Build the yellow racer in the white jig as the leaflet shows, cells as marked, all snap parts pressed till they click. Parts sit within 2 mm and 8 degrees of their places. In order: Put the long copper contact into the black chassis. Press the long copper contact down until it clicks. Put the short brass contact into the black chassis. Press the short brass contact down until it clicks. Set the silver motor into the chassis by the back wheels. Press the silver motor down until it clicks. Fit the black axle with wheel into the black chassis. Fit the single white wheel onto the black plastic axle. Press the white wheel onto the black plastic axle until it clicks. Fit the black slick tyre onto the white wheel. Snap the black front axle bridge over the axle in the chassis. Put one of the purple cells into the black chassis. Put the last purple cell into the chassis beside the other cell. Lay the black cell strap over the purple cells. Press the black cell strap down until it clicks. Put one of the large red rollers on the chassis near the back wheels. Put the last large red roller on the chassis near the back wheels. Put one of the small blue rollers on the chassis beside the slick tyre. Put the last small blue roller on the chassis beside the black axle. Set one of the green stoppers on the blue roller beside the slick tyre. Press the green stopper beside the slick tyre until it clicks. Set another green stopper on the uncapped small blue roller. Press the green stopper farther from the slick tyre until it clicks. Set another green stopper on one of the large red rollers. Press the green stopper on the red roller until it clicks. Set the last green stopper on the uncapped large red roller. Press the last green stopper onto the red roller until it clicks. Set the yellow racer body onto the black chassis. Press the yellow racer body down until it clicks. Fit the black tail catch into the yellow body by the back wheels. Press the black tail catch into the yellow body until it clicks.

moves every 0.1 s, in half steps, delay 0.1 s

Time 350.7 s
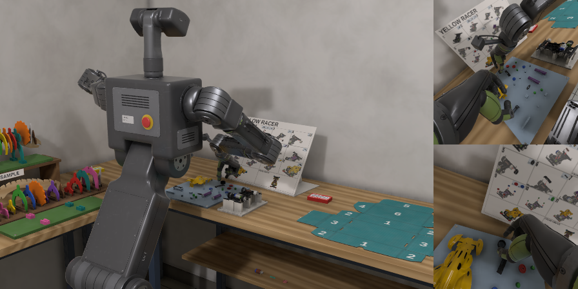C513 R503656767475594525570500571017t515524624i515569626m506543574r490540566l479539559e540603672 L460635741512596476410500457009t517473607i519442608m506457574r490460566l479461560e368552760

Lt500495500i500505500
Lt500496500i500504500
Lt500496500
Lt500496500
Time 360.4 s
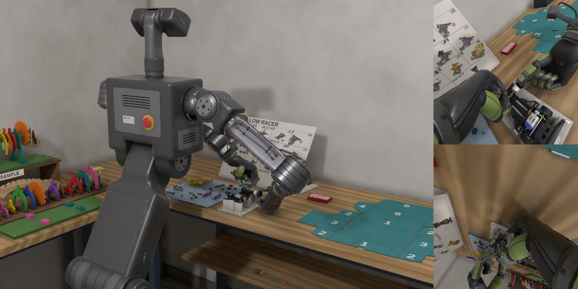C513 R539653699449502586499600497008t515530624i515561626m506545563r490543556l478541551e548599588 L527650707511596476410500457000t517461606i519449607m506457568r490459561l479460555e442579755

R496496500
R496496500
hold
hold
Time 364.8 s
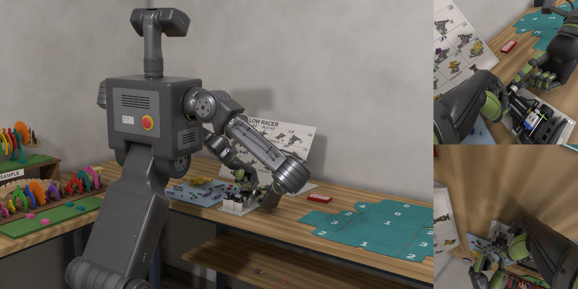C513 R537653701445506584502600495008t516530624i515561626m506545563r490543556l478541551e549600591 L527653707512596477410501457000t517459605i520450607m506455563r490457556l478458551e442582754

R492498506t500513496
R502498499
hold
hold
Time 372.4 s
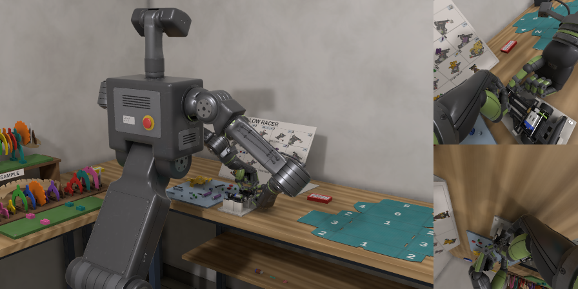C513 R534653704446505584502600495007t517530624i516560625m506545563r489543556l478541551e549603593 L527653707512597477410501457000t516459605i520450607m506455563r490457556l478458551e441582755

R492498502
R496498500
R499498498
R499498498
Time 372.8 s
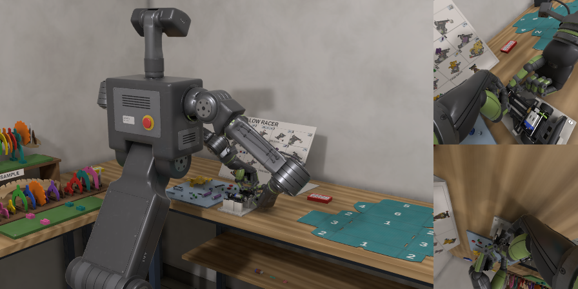C513 R534653704446505584502600495007t517531624i516560625m506545563r489543556l478541551e549602593 L527653708512596477410501457000t516459605i520450607m506455563r490457556l478458551e442582754

hold
L494514501
hold
hold
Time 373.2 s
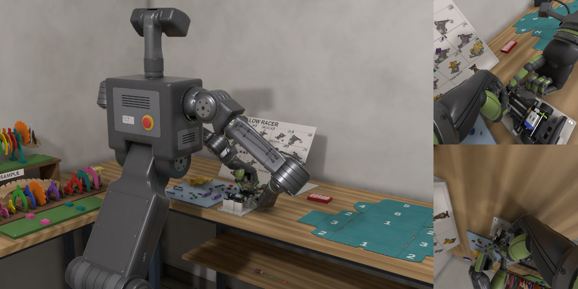C513 R534653703445505584501600495007t516531624i515560625m506545563r489543556l478541551e549602592 L527653708512596477410501457000t516459605i520450607m506455563r490457556l478458551e442582754

hold
hold
R499500498
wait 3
Rt502522492i504478491 L494510501t504480486i504518485m500500501
Rt499500500i500499500 L494506501t503491495i502507494m500502503r500502504l500501501
Rt500498500i500502500 Lt501505500i499492499m500500506r501504506l501501504
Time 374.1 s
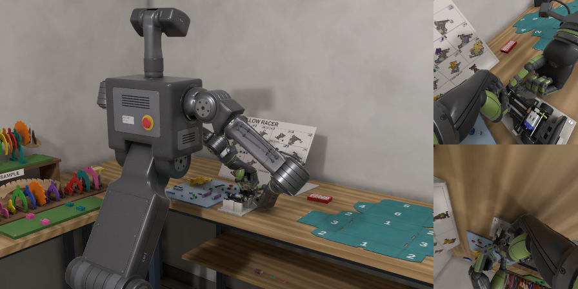C513 R534653703446505584501600495007t516530624i515560625m506545563r489543556l478541551e549602592 L527653708512597477410501457000t516459605i520450607m506455563r490457556l478458551e442582754

Rt500496500i499504500 Lt501510503i498487501m500501506r500502505l501502505
Rt500494499i500508499m500500502r500499502l500499501 Lt501511504m500500505r500500503
R498496496i500508500m500497504r500500504l500498505 L496500500t500511505m500500502r500500502
R504496486t499498500i500505500m500499507r500499505 L495494498t500510504m500500502r500501503l500500502
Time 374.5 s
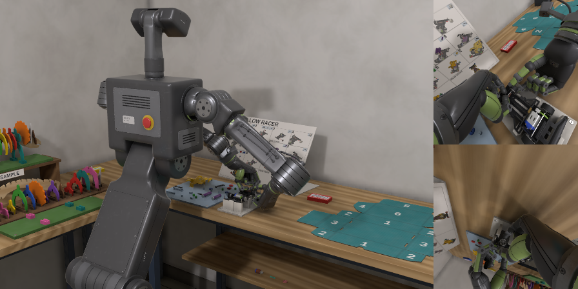C513 R534653703445505584501600495014t516526624i515565625m506545563r490543556l478541551e549602592 L527653708512597477410501457000t518463604i518439607m507457570r490460562l479460556e442582754

R513496477500500496500i500501500m500500506r501497505 L494484501500502500500t499509503m500500502r500500502
R525496471496494480500m500500506r501497504 L489476513501512502500t499507502r500500502l500500502
R536496470495488460500m500500505r500498503l501500502 L481472528503524501500t500499499m500500502
R540496472494484446500t500501500m500500502r500500502 L471488544503538501500t500496499m500500502r500500502e475440529
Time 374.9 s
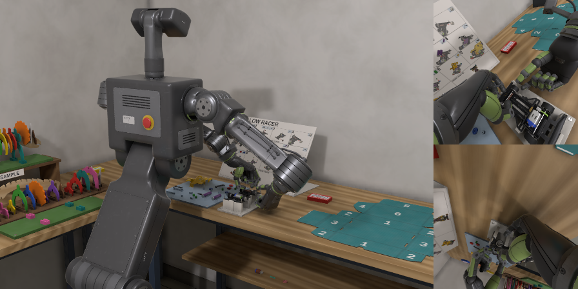C513 R538653699444510583508599494018t515523624i515570625m507543570r490540562l478539556e550597589 L526650709510597477408500460012t517473608i518437608m507457572r490460565l478460558e441579756

R538496478492482438500m500501502r500500502 L464504557504548503500l500501501e482424525
R541498483496480437500l500500502 L462512561504552500500e489424517
R542500485498480440500r500500502 L464512555502550499500
R530500489499484455500l500500502 L473508539502536499500
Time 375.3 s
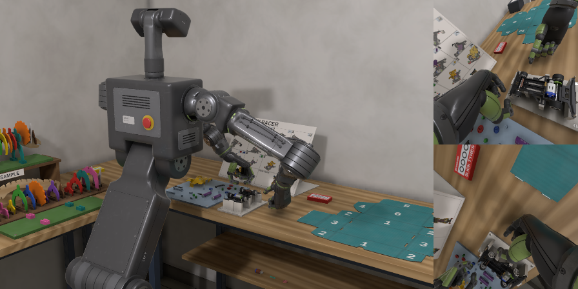C513 R547654693445539574551586494017t515524624i515570625m507543574r490540565l479539558e555588587 L518651720501597478400500493008t518470607i518437608m507457574r490460566l478461559e436565762

R520500492502488470500 L486500530504522498500l501500500
R512500493502490478500 L490500523503516496500e542452473
R511500494501492481500 L489502522501516497500e519476485
R510500497501492481500 L484504517500518500500e505500497
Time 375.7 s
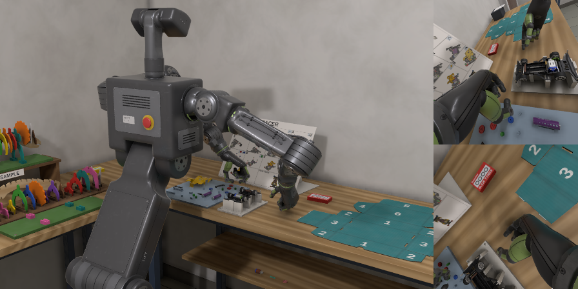C513 R553655691449553568572569500017t515524624i515570625m507544574r490540566l479539560e555586586 L515652729499598479401501513008t517469607i518437608m507457574r490460566l479461559e445549757

R512498496502490478500 L481506519503518501500e492512506
R519498492504482464500 L476508535504530498500e487514509
R523504488506472452500 L467516549504544498500e487524509
R522500486510466445500 L461516559504550500500e484538513
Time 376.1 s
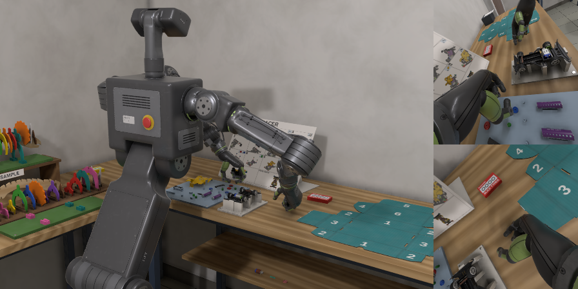C513 R557656690454561564584554509017t515524624i515570625m507544574r490540566l479539560e555585585 L510654734495598481405501531008t517469607i518437608m507457574r490460566l479461559e443550758

R514494484510462445500 L458518558504552500500e480544513
R503488480507458449500 L459516560504550500500
R492484477506454452500 L462516556504550500500e488556504
R484480470505452454500 L469518544502540499500e489558501
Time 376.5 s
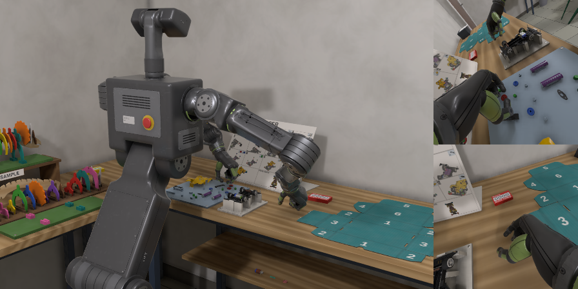C513 R561656686464574556592516537017t515524624i515570625m507544574r490540566l479539560e553582581 L502658748489599487423500564008t517469607i518437608m507457574r490460566l479461559e440558760

R475482466504452460500 L476522531502526499500e498548496
R473484467502458465500 L487512514502514499500e499532498
R477488474500468475500 L495502503e498518501
R484492483500482487500 Le498508501
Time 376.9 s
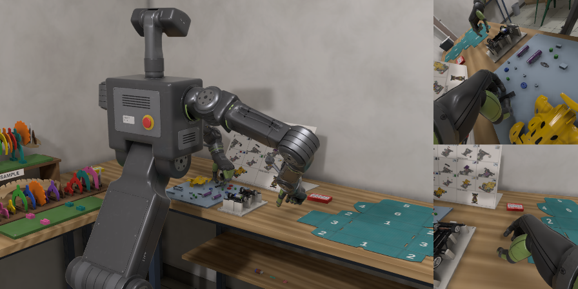C513 R557653679471584547573488567017t515524624i515570625m507544574r490540566l479539560e551575575 L497662755488599491439500580008t517469607i518437608m507457574r490460566l479461559e437568760

hold
L500498500500500500500
R500498500500500500500
hold
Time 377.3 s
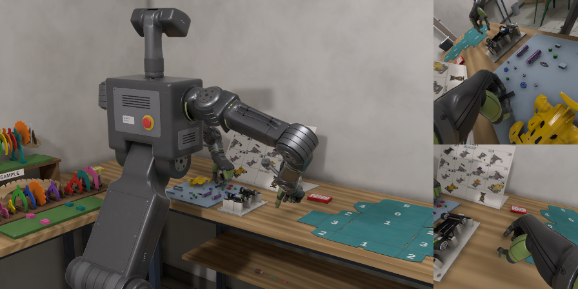C513 R555652676473585544567484573017t515524624i515570625m507544574r490540566l479539560e550574574 L497662755488599491440499580008t517469607i518437608m507457574r490460566l479461559e437569761

hold
hold
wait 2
R496496500
hold
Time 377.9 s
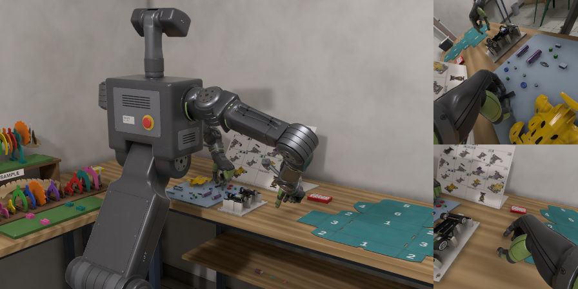C513 R556652676473586544567484573017t515524624i515570625m507544574r490540566l479539560e550574574 L498662755487599491440499580008t517469607i518437608m507457574r490460566l479461559e437569760

hold
hold
L497498499500502500500
L499500498500506500500e501516497
L501502497500506500500
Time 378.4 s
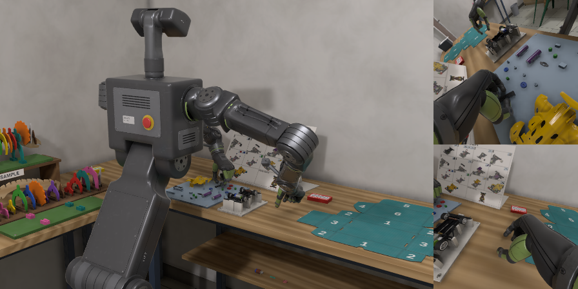C513 R555652676472586544567484573017t515524624i515570625m507544574r490540566l479539560e550574574 L498662755487599491441499580008t517469607i518437608m507457574r490460566l479461559e437569760

L499504498
L500502500e501510497
L497504499e493518499
L496504500
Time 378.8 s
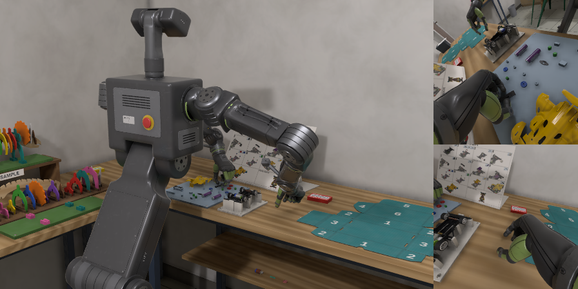C513 R555652676472586544567484573017t515524624i515570625m507544574r490540566l479539560e550574574 L498663755487599492442499582008t517469607i518437608m507457574r490460566l479461559e437572760

L496502500
L497502499
Le497512499
L499500498
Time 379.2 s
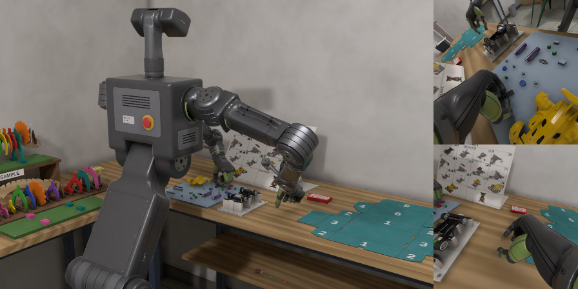C513 R555652676473586544567484573017t515524624i515570625m507544574r490540566l479539560e550574574 L498664755487599492442499582008t517469607i518437608m507457574r490460566l479461559e436574760

L497502499
Le495510498
L497498499e502500499
hold
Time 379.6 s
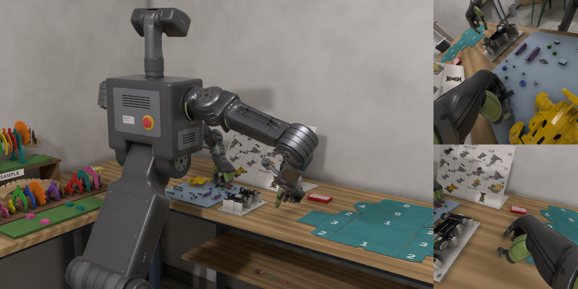C513 R555652676472585544567484573017t515524624i515570625m507544574r490540566l479539560e550574574 L498664755487599492442499582007t517469606i518437608m507457574r490460566l479461559e435576760

hold
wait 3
Lt500495500i501505500
hold
Li501505500
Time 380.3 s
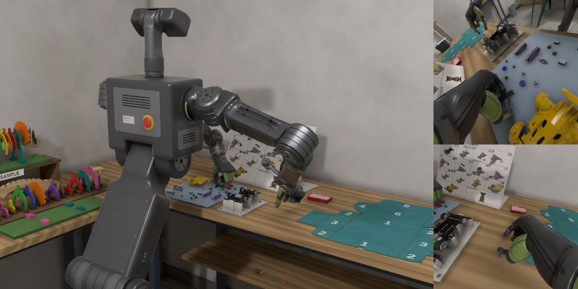C513 R555652676473585544567484573017t515524624i515570625m507544574r490540566l479539560e550574574 L498664755487599492442499582007t518468607i518438608m507457574r490460566l479461559e436575760

L497500499i500505500
Lt500502499i500501499r500500499
Lt500500498i500503498m500500498r500499498l500500499
Lt501499498m500500497r500500497l500500497
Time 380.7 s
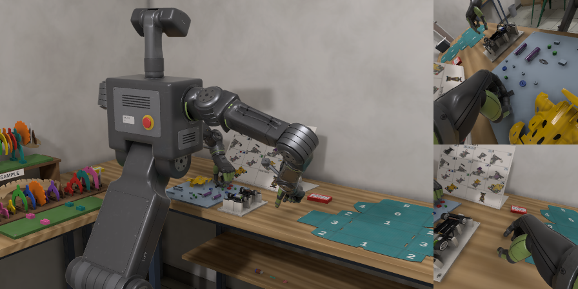C513 R555652676473585544567484573017t515524624i515570625m507544574r490540566l479539560e550574574 L498664755487599492442499582001t517466607i518442608m507457574r490460566l479461559e436575760

Lt501497499i501503499m500500497r500500497
Lt500497499m500500497r500500497
Lm500500497r500500497l501499498
Lt500497499i500503499m500500497r500500497l501499498
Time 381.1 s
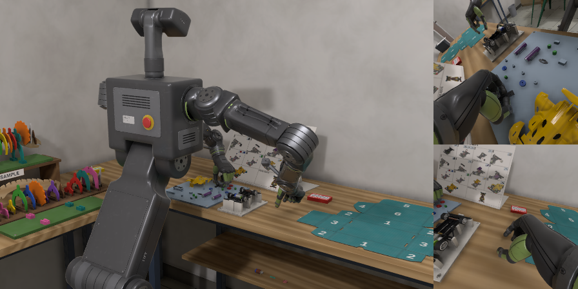C513 R555652677473586544567484573017t515524624i515570625m507544574r490540566l479539560e550574574 L498665755487599492442499582001t518466605i519443607m507457570r490460563l479461557e436575760

L497498499m500500497l500499498
L499490498499498498500r500499498l500499498
L500480496499494498500
L506476486502484499500
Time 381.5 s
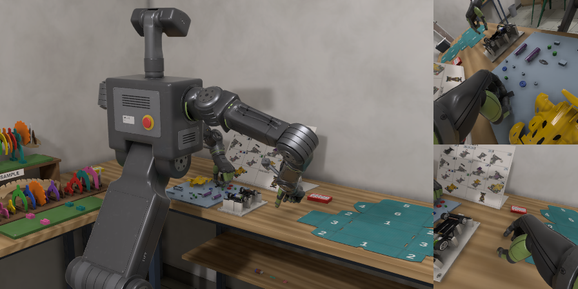C513 R555652676472585544567484573017t515524624i515570625m507544574r490540566l479539560e550574574 L498664755487599491442500581000t518465606i519444607m507456567r490460560l479460554e435575760

L512478476502470499500t501495499i501504499m500499498r500499498l500499499
L518480466499460498500
L520480460499454498500
L522480457499450498500t500495497m500499498r499499498l500500498
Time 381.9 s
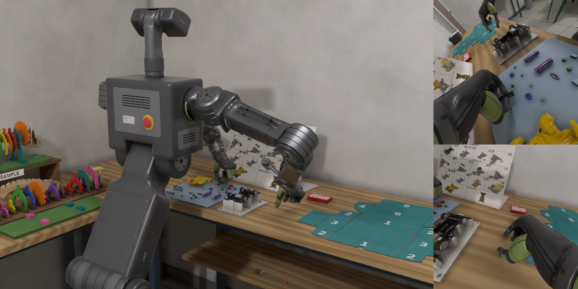C513 R555652676472585544567484573017t515524624i515570625m507544574r490540566l479539560e550574574 L501659750490599490426499568000t518465607i519444608m507456565r490459558l479459553e431568763

L525480457499448498500
L526482455500448500500
L524482456502450499500
L518486466501460497500
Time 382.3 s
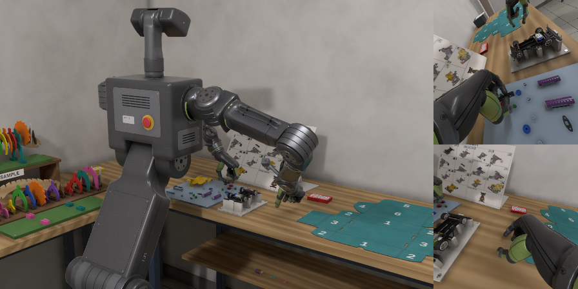C513 R555652677473586544567484573017t515524624i515570625m507544574r490540566l479539560e550574574 L507656740494599487406499534001t518465607i519444608m507455563r490458556l478459551e434557763

L512488476499470498500
L511488478499474498500
L513488477502470499500e534476478
L518488466502460499500e536478474
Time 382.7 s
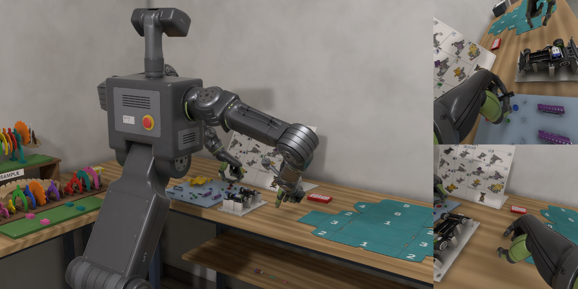C513 R555652676473585544567484573017t515524624i515570625m507544574r490540566l479539560e550574574 L510654734499599486400500508001t518465606i519444608m507455563r490458556l478459551e443547758

L522484459501452502500e542482469
L522482457501448502500e538496473
L522482457502448499500e532512479
L522486457502448499500e529526482
